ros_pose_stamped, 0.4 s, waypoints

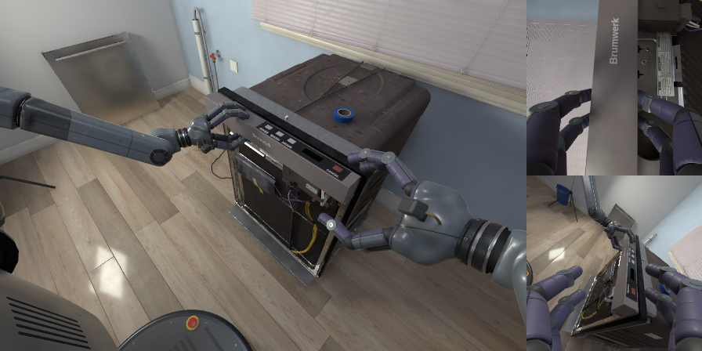R 554 -69 939, 11 90 -42, 79 17 58, 101, tips 22 -60 175, 22 60 176, -22 61 176, -22 -60 176. L 659 355 823, 91 -41 2, 1 -3 -100, 58, tips 22 38 174, 22 -39 175, -22 -40 175, -22 38 175. Camera 262 -153 1286, 46 48 -75, 72 -70 -1
right_pose: {position: {x: 0.5541, y: -0.0688, z: 0.9393}, orientation: {x: -0.403, y: -0.740, z: -0.501, w: 0.196}}
right_gripper: {position: 0.1010}
right_thumb: {thumb_x: 0.0220, thumb_y: -0.0602, thumb_z: 0.1755}
right_index: {index_x: 0.0221, index_y: 0.0600, index_z: 0.1757}
right_middle: {middle_x: -0.0221, middle_y: 0.0613, middle_z: 0.1755}
right_ring: {ring_x: -0.0221, ring_y: -0.0602, ring_z: 0.1756}
left_pose: {position: {x: 0.6591, y: 0.3545, z: 0.8227}, orientation: {x: -0.387, y: 0.584, z: -0.605, w: 0.379}}
left_gripper: {position: 0.0583}
left_thumb: {thumb_x: 0.0218, thumb_y: 0.0385, thumb_z: 0.1743}
left_index: {index_x: 0.0221, index_y: -0.0390, index_z: 0.1748}
left_middle: {middle_x: -0.0221, middle_y: -0.0398, middle_z: 0.1755}
left_ring: {ring_x: -0.0221, ring_y: 0.0379, ring_z: 0.1752}

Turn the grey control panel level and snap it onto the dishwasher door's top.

right_pose: {position: {x: 0.5538, y: -0.0692, z: 0.9396}, orientation: {x: -0.402, y: -0.742, z: -0.498, w: 0.199}}
right_thumb: {thumb_x: 0.0220, thumb_y: -0.0603, thumb_z: 0.1753}
right_index: {index_x: 0.0221, index_y: 0.0603, index_z: 0.1757}
right_middle: {middle_x: -0.0221, middle_y: 0.0617, middle_z: 0.1758}
right_ring: {ring_x: -0.0221, ring_y: -0.0610, ring_z: 0.1752}
left_pose: {position: {x: 0.6691, y: 0.3560, z: 0.8227}, orientation: {x: -0.398, y: 0.573, z: -0.607, w: 0.382}}
left_gripper: {position: 0.0446}
left_thumb: {thumb_x: 0.0221, thumb_y: -0.0038, thumb_z: 0.1575}
left_index: {index_x: 0.0221, index_y: 0.0193, index_z: 0.1473}
left_middle: {middle_x: -0.0221, middle_y: 0.0194, middle_z: 0.1458}
left_ring: {ring_x: -0.0221, ring_y: -0.0200, ring_z: 0.1459}
